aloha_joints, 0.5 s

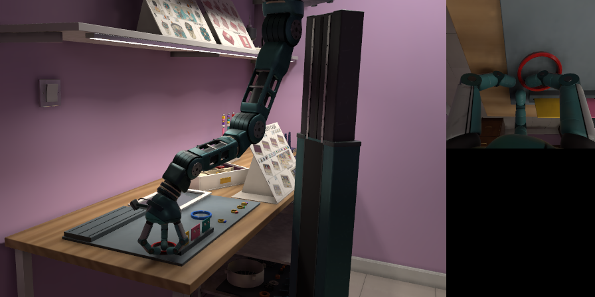R joints -27 22 58 -12 -42 -160, 518 205 15, 0 0 -100, -97 -24 0, 20, tips 0 -18 136, 16 9 136, -15 9 136. Torso joints 772. Base. Camera 783 1263 489, -37 -91 -17, -93 37 2
[-0.469, 0.389, 1.016, -0.216, -0.729, -2.801, 0.13, 0.000, -0.018, 0.136, 0.016, 0.009, 0.136, -0.015, 0.009, 0.136, 0.772, 0.000, 0.000, 0.000]

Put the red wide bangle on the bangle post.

[-0.469, 0.399, 0.972, -0.224, -0.694, -2.789, 0.07, 0.000, -0.013, 0.136, 0.012, 0.006, 0.136, -0.011, 0.007, 0.136, 0.772, 0.000, 0.000, 0.000]
